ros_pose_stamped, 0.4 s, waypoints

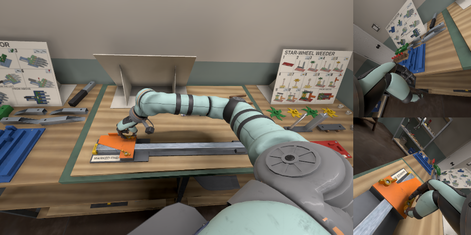R 470 -79 64, 0 0 -100, 48 88 0, 10, tips 8 24 104, 13 56 106, 5 36 63. L 421 327 146, 0 0 -100, -98 -18 0, 32, tips 13 -17 105, 18 -61 106, 3 -62 106. Base. Head -33 44. Camera 115 -44 550, 53 -40 -75, -55 -84 6
right_pose: {position: {x: 0.4698, y: -0.0794, z: 0.0642}, orientation: {x: -0.248, y: -0.969, z: -0.001, w: 0.002}}
right_gripper: {position: 0.0098}
right_thumb: {thumb_x: 0.0084, thumb_y: 0.0239, thumb_z: 0.1040}
right_index: {index_x: 0.0132, index_y: 0.0563, index_z: 0.1056}
right_middle: {middle_x: 0.0054, middle_y: 0.0363, middle_z: 0.0627}
left_pose: {position: {x: 0.4207, y: 0.3273, z: 0.1458}, orientation: {x: 0.767, y: -0.641, z: 0.000, w: 0.002}}
left_gripper: {position: 0.0317}
left_thumb: {thumb_x: 0.0127, thumb_y: -0.0172, thumb_z: 0.1047}
left_index: {index_x: 0.0176, index_y: -0.0613, index_z: 0.1056}
left_middle: {middle_x: 0.0035, middle_y: -0.0618, middle_z: 0.1056}
base: {forward: 0.0000, left: 0.0000, turn_left: 0.000}
head: {pan: -0.581, tilt: 0.761}

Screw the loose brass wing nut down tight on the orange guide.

right_pose: {position: {x: 0.4686, y: -0.0799, z: 0.0645}, orientation: {x: -0.334, y: -0.942, z: -0.001, w: 0.003}}
right_gripper: {position: 0.0000}
right_thumb: {thumb_x: 0.0269, thumb_y: 0.0278, thumb_z: 0.1030}
right_index: {index_x: 0.0121, index_y: 0.0503, index_z: 0.1045}
right_middle: {middle_x: 0.0054, middle_y: 0.0363, middle_z: 0.0628}
left_pose: {position: {x: 0.4205, y: 0.3280, z: 0.1458}, orientation: {x: 0.767, y: -0.641, z: 0.000, w: 0.002}}
left_gripper: {position: 0.0323}
left_thumb: {thumb_x: 0.0129, thumb_y: -0.0171, thumb_z: 0.1046}
left_index: {index_x: 0.0175, index_y: -0.0606, index_z: 0.1056}
left_middle: {middle_x: 0.0035, middle_y: -0.0610, middle_z: 0.1056}
head: {pan: -0.579, tilt: 0.760}
